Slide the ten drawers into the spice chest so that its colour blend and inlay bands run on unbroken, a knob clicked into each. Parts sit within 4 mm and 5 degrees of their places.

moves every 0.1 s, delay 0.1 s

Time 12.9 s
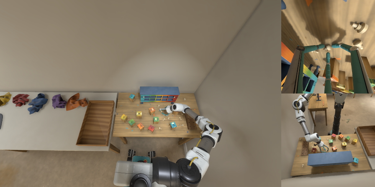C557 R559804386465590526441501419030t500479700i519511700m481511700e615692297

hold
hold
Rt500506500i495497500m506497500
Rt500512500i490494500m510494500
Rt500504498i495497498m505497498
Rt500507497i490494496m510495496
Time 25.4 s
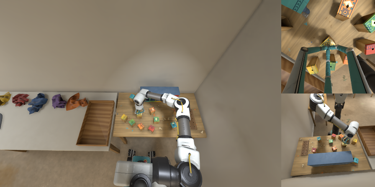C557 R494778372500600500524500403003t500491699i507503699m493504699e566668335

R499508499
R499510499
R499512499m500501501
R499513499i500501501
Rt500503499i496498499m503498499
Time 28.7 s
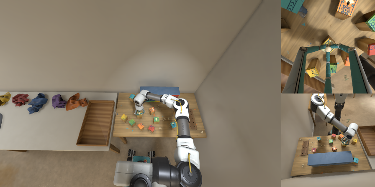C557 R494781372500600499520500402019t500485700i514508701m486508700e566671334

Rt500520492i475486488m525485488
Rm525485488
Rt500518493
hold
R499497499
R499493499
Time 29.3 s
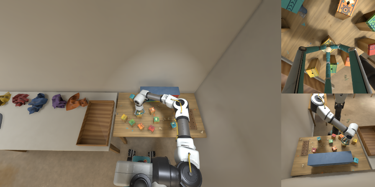C557 R494782372500600499520499402016t500487698i513507699m487508699e566671334

R499489499501500501500
R500487498501499504500
R501491497503497509500
R503500494505495516500e543506487
R505510490509493524500e560516477
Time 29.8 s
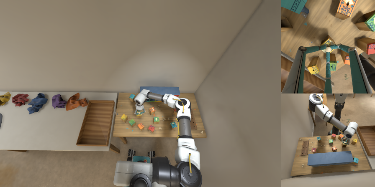C557 R494778372495600501521502402016t500487698i513507699m487508699e570670334

R506517485513492531500
R508514481518492535500
R510507477522493535500
R515498475526496533500i479489491m527488488
R518485476530499531500i480490493
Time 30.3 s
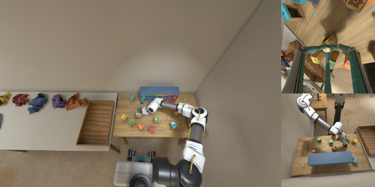C556 R494781368453587518525532409016t500485699i511506697m485506699e599680319

R522469478533502528500i479488491
R527457479534505524500t500518494i477487490m526486488
R530454481533507520500
R530457483529508514500
R530461488526509509500
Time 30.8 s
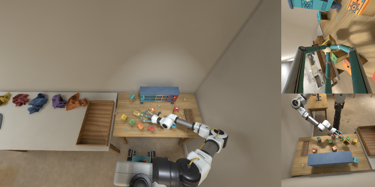C556 R502767362428546551502576435016t500487698i512507698m486508699e623694285

R531464492525511506500
R540463494528514504500
R549463496531519500500
R559469500532524495500
R563482506530528489500
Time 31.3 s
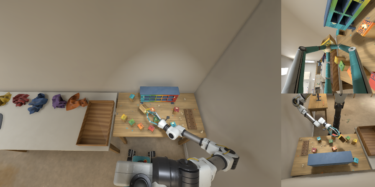C556 R519749360436514576487595471016t500487698i512507698m486508699e630699259

R562503515525531482500e490522477
R554523523519531478500
R539539529511528478500i477486490m527485487
R523546531504523480500
R510542530500517484500
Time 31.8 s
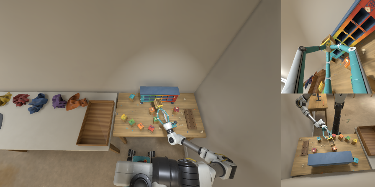C556 R546750369473496596509599507016t500486698i512507698m486508699e625709250

R502532526498512489500
R499519519498507493500
R498509512
R499503506
hold
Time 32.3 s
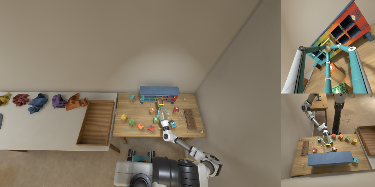C556 R551763379489499599526597503016t500486698i513507698m487508699e615722253

hold
hold
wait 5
R499497501500498498500
R499495504499495496500
R500495507499495496500
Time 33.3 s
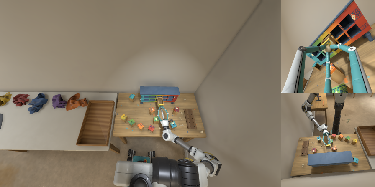C556 R551763380489500599526596503016t500486698i513507698m487508699e615722253

R500497507499497497500
R499498507t500517494i476488490
R499498506
R500498505
R502499503
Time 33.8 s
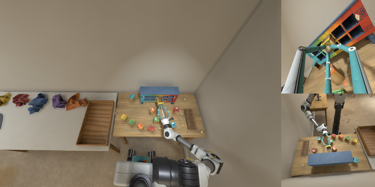C556 R550762383485502599530595503016t500486698i513507698m487508699e616720255

R502498502
R502498502
R499498504500501500500
R497499505500502500500
R496499504
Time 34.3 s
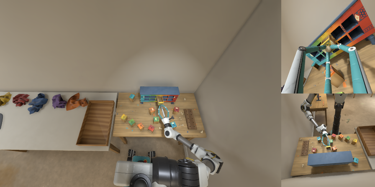C556 R552762385485502599530595503016t500486698i513507698m487508699e616720256

hold
R498498500500501500500
hold
hold
hold
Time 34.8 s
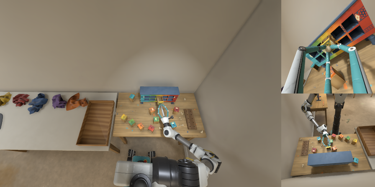C556 R551762386487502599530595502016t500486698i513507698m487508699e615721256

R495499504500503500500i477487490m527484486
R491500510500506500500
R488500520500507500500
R489500529500507499500
R493499535
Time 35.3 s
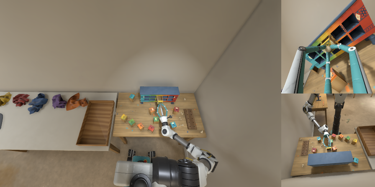C556 R549763390492502600530595500016t500486698i513507698m487507698e610725258

R495499537500503500500
R498499532e488502523
R499499525500501500500e492500519
R499499516
R499499509
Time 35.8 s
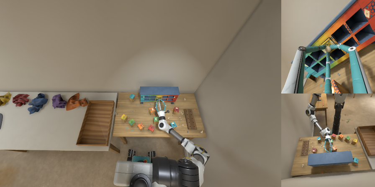C556 R548763404497502600530595499016t500486698i513507698m487507698e602729267

R499498504
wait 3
R499499500t499513496i482491493m521488491
Rt500504499i494497498m507496497
Rt500499500i501500500m499500500
Rt500499500i501501500m499501500
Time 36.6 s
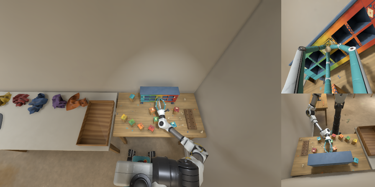C556 R548763407497502600530595499019t500485699i514507699m485508699e602729269

Rt500499500i502501500m499501500
Rt500498500i502501500m499501500
Rt500495500i504503500m496502500
Rt500494500i504503500m496503500
Ri504502501
Ri502501501
Rt500499501m499500501
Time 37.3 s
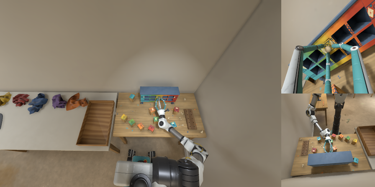C556 R548763407497502600530595499033t500477699i520511699m480512699e601729269

hold
R499498498
R499498496
R499498492500500501500
R499497487499499506500
R500495482496499512500
R502493478493498522500
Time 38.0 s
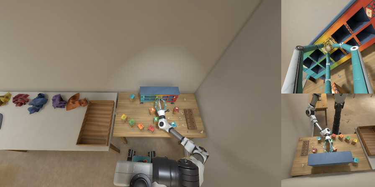C556 R548763404496502600528596499034t500476700i520511700m479512700e603729267

R504491476489498532500
R506489477485498543500
R507488479482500550500e528480478
R508488482479502553500
R507489485477504554500
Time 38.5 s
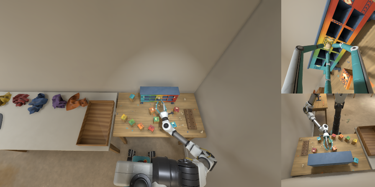C556 R550761395489516598479596482034t500476700i520511700m479512700e612724258

R507492487476507553500
R507494489474509552500
R507497491473512551500
R508500494471514550500
R507504497470516548500
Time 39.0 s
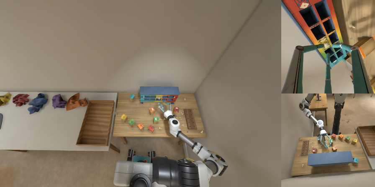C556 R553759390477538590417541462034t500476700i520511700m479512700e621715253

R508507500469518547500
R508512502467521545500
R509514505466523543500
R509518508465525541500
R509521510464526539500
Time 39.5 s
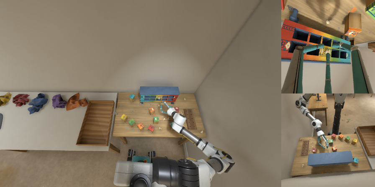C556 R556765389467557575408462488034t500476700i520511700m479512700e626706259

R508524513463528536500
R508526515462530534500
R507529517461532532500
R507530519461533530500
R505531520462532526500
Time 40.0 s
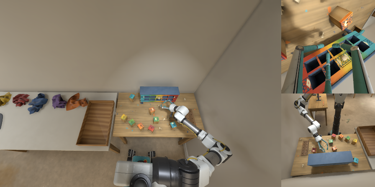C556 R560777394459572556449431552034t500476700i520511700m479512700e624703271

R504532520464530522500
R500530517470525517500
R498526514478520512500e474507533
R496519510486513507500
R496512506
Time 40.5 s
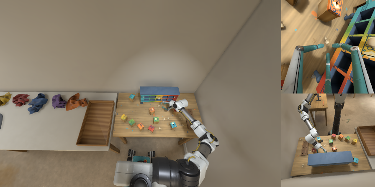C557 R562791401453581536500459591034t500476700i520511700m479512700e612708287

R497506502
hold
hold
R499499499
hold
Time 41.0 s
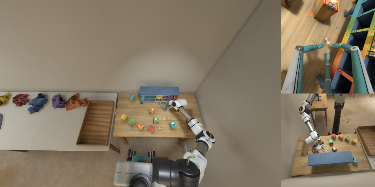C557 R561795403453582534506465593034t500476700i520511700m479512700e609708291

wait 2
R495501499500502500500
R491505498500504500500
R485512498500506499500
R481517499500507499500
R481519501500507500500
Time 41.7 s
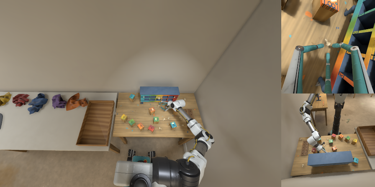C557 R559798403455582536511465593034t500476700i520511700m479512700e608710290

R483518503500505500500
R489515503
R492509503
R496504501
hold
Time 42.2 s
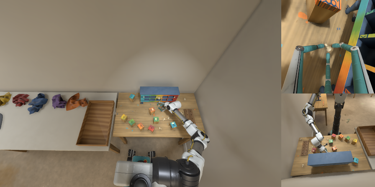C557 R553805404457582538516465592034t500478699i520511700m479512700e603715291

Rt500498500
hold
Rt500497501
hold
Rt500503501i495497500m506497500
Rt500509501i490494500m511494500
Rt500511501i489494500m511494500
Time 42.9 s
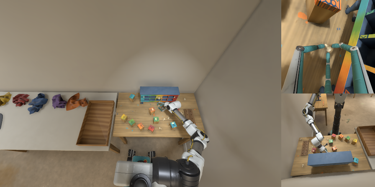C556 R553805405457582538516465592027t500480699i517510700m483510700e603715292

R499500499t500501499i497499498m503498498
Rt500504497i492495496m508495496
Rt500506497i489494495m511493495
Rt500505498i491495496m509495496
Rt500506498i489495496m509495496
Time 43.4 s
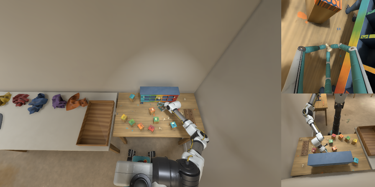C557 R553805405457582538516465592020t500484699i515508699m486508699e603715292

Rt500503499i493497498m507497498
Rt500501500i492498498m507498498
Ri492497498m508497498
hold
hold
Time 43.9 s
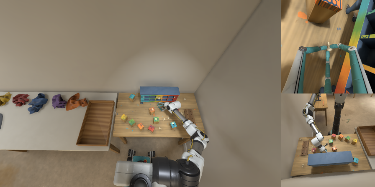C556 R553805405457582538516465592013t500489697i514505698m488505698e603715292

hold
Rt500499500i493499498m506499498
Rt500498501i495500499m504500499
Rt500494501i499502500m499503500
Rt500491502i504505501m495505501
Rt500492501i504505501m494505501
Ri504504501m495504501
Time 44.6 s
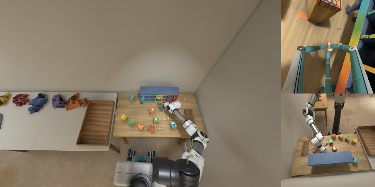C556 R553805404457582538516465592022t500483698i516509699m485508699e603715292

Rt500495501i502501500m498502500
R500498498t500495502
R500496497t500495502
R503493496t500495501
R506489494t500496501
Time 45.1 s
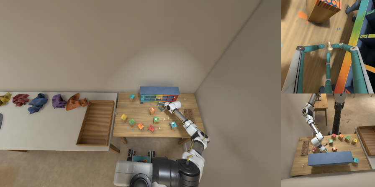C557 R554805404457582538516465592030t500479700i519511699m482511699e603715291

R510484494
R513480493t500502499
R515480494t500503499
R514481494
R511485496
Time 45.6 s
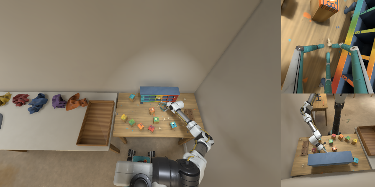C557 R559798402458582538516465592031t500478699i519511699m482511699e608712288

R508489497
R504493498
hold
hold
hold
hold
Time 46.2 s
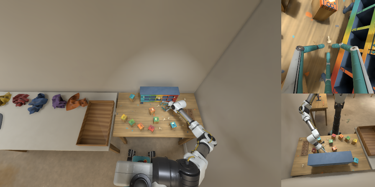C557 R562795401457582538516465592030t500478699i519511699m482511699e611710287

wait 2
R498497496500505500500t500499500i501501500m499500500
R495496493499511499500
R492494488499522499500i501500500
R487493485499530499500
R485495486501533500500
R485497490502531501500
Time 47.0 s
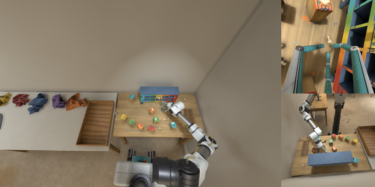C557 R561794398467583545534466588032t500477699i520511699m481511699e612713281

R489502495502522501500
R493503500502513501500
R497503501
hold
hold
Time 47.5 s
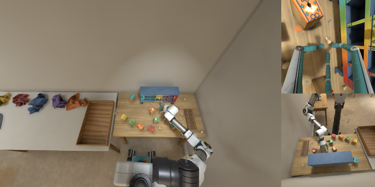C556 R558794397481582554559465573032t500477699i520511699m481511699e607722275

hold
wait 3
R497501501
R495504503500499500500
R492508507500497499500
R489512510500496499500
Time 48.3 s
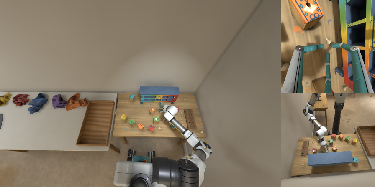C556 R557795398481582554559465573032t500477699i520511699m481511699e606722276

R488515513500496500500
R488516514500497500500
R491515512
R493513509
R495509506500499500500
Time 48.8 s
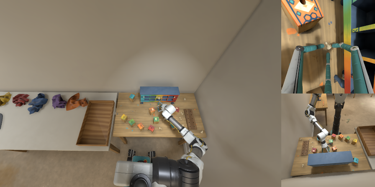C556 R553802403479582553555465576032t500477699i520511699m481511699e600724281

R497506504
R498503502
hold
Ri501502501
Rt500498501
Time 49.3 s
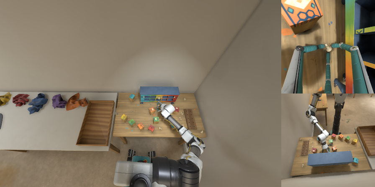C556 R552805405478582553555465576030t500479699i519510699m481511699e598725283

hold
Rt500497501i501503500
Rt500503501i495498500m504498500
Rt500509501i490495500m509495501
Rt500511501i490494500m509494501
Rt500500499i498499499m501499499
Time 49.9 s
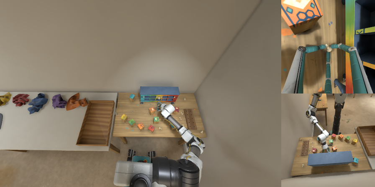C556 R552805405478582553555465576020t500485700i515508700m485509700e598725283

Rt500500497i494498496m505497496
Rt500502497i490496495m508496495
Rm508496497
hold
hold
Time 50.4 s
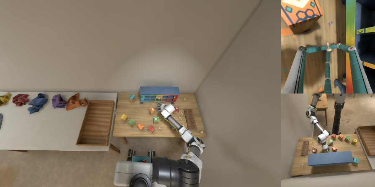C556 R552805405478582553555465576013t500490697i513505698m486505698e598725283

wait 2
Rt500499500i492499498m507499498
Rt500496501i497501499m502501499
Rt500491503i503505501m497504501
Rt500490502i505506501m495505501
Rt500494501i505505501m495505501
R499499499t500494501i503502501m498502501
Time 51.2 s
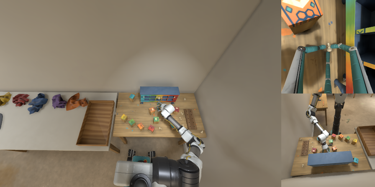C556 R552805405478582553555465576023t500483698i516509699m484509699e598725283

R499498499t500495502
R500497498t500494502i502501500
R501494496t500494502
R502490493i502502500
R504485490
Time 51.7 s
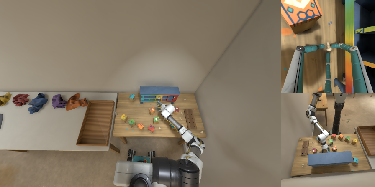C556 R552805405478582553555465576030t500478700i518510699m482511700e599725282

R508481487501501499500t500501499i499500500
R510479486t500503499e520490489
R511480487
R510484490
R507489492
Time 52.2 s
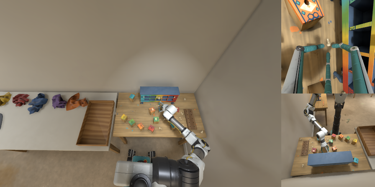C556 R556797400480582554555464575030t500478700i518511699m482511700e605722278

R504492495
R502495497
hold
hold
hold
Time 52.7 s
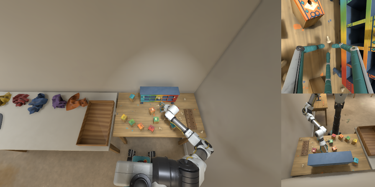C556 R558795398479582554555464575030t500478700i518511699m482511700e608720276

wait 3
R500498497502498499500t500502499i498499499m502499499
R501497495505495498500t500506498i493496498m508495498
R501498494510492497500t500501500i499499500m502499500
R501499495513491495500t500504500i495497499m505497499
R500500496514490495500t500498501i503501501m497502501
R499501498513491495500
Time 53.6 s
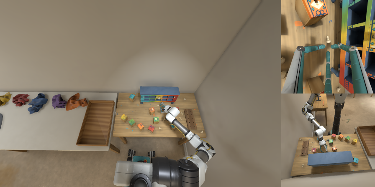C556 R559794397478577559548456576021t500482699i514508698m486508699e610720272

R499503500509494496500
R499503502
R498502502502499499500
hold
hold
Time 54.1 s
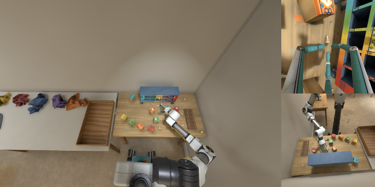C556 R559795398476571566539445573026t500480699i517509699m484510699e610722268

R499499499
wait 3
R497501501
R494503503500501500500
R489507506500503499500
R486511508501504499500
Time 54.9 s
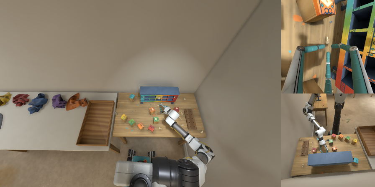C556 R557796399477571567540444573026t500480699i517509699m484510699e609723269

R485514510501504499500
R486515512500504500500
R489513512500503500500
R492511511
R495508508
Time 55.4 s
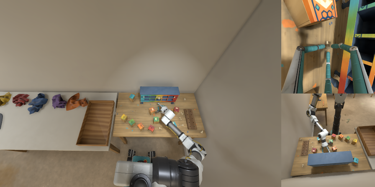C556 R553802404480571568543444571026t500480699i517509699m484510699e599730272

R497505505
hold
hold
R499500500
Rt500499501
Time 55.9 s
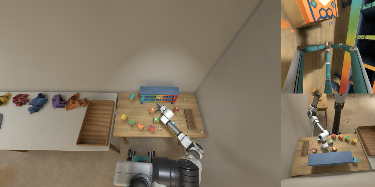C556 R552804406481571568543444571025t500481699i517509699m484510699e596731274

hold
Rt500498501
hold
Rt500503500i497499500m503498500
Rt500504500i493496500m508495500
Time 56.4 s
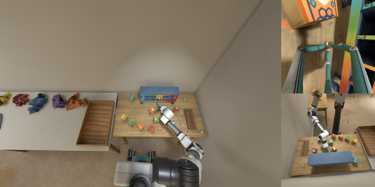C556 R552804407481571568543444571024t500482699i517509699m484510699e596731274

Rt500504500i491495500m504498500
Rt500504500i497498500m504498500
Rt500502499i497499498m504497498
Rt500505498i494496497m509495497
Ri493496497
